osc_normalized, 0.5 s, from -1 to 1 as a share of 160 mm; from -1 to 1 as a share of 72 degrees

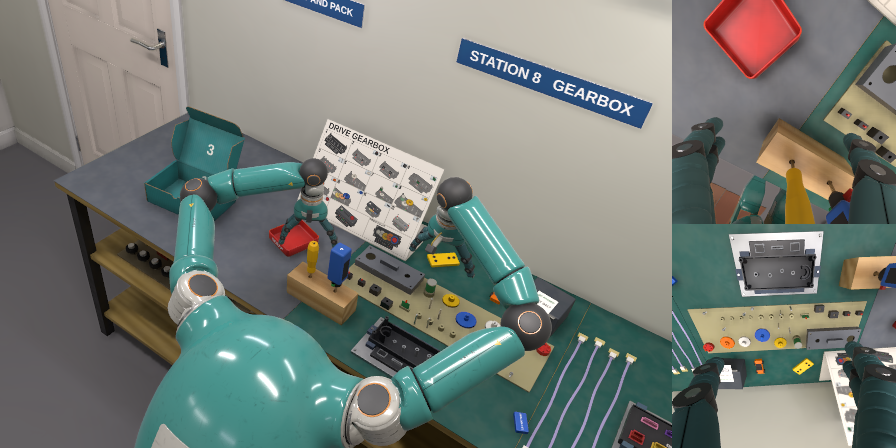R 524 -149 295, 24 3 -97, 1 100 3, 126, tips 0 -76 145, 12 74 147, -12 74 147. L 523 232 132, 1 0 -100, 48 -88 0, 126, tips 0 75 145, 12 -74 147, -12 -74 147. Base. Camera -546 -457 1273, 67 38 -64, 55 -83 9

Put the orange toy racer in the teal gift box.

[0.001, 0.002, 0.003, 0.000, 0.000, 0.000, -1.00, 0.000, 0.000, 0.000, 0.000, 0.000, 0.000, 0.000, 0.000, 0.000, 0.000, 0.000, 0.000, 0.000, 0.000, 0.000, -1.00, 0.000, 0.000, 0.000, 0.000, 0.000, 0.000, 0.000, 0.000, 0.000, 0.183, -0.201, -0.004]
